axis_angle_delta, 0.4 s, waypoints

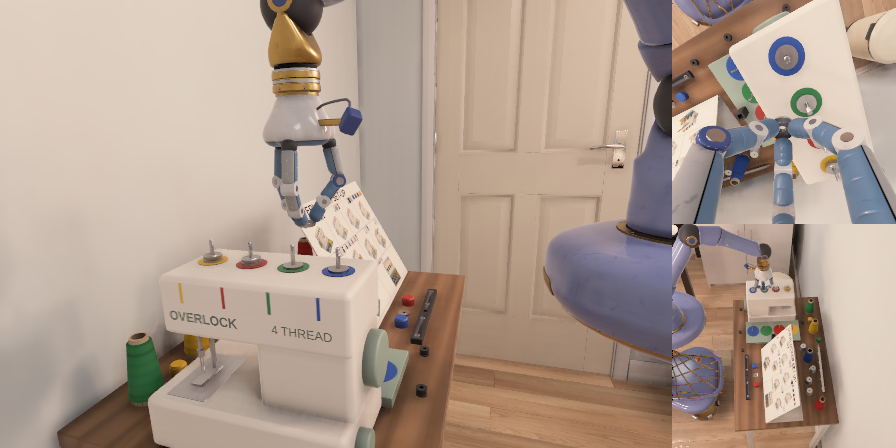R 539 154 306, 0 0 -100, 82 57 0, 11, tips 0 -14 145, 12 6 146, -12 6 145. Base. Camera 318 642 414, 33 -92 -23, -94 -33 -4

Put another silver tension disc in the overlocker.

position: 0.8 3.0 -0.9; rotation: 0.93 0.01 0.36 0.2; gripper: 0.0; thumb: 0.0 0.4 -0.2; index: -0.7 -0.4 -0.4; middle: 0.6 -0.3 -0.3
base: 0.0 0.0 0.0
